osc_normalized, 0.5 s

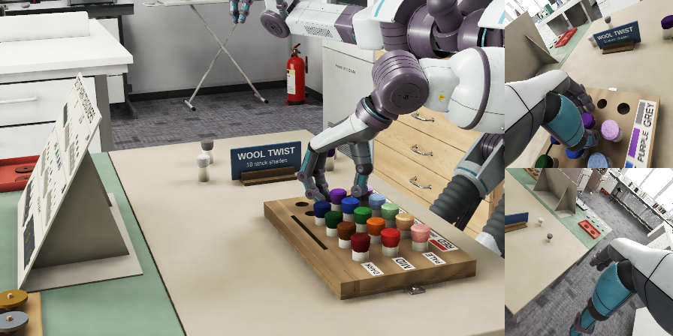R 470 -364 1157, 0 0 -100, 100 0 0, 119, tips 21 -14 152, 30 130 154, 6 130 155. L 794 339 905, 0 -1 -100, -48 88 -1, 39, tips 21 -28 153, 34 -87 155, 9 -88 155. Base. Camera 1621 1328 1366, -52 -80 -30, -83 55 -4

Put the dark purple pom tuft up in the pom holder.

[0.000, 0.000, 0.000, 0.000, 0.000, 0.000, -1.00, 0.000, 0.000, 0.000, 0.000, 0.000, 0.000, 0.000, 0.000, 0.000, -0.138, -0.187, 0.246, 0.000, 0.000, 0.000, 0.34, 0.000, 0.000, 0.000, 0.000, 0.000, 0.000, 0.000, 0.000, 0.000, 0.000, 0.000, 0.000]
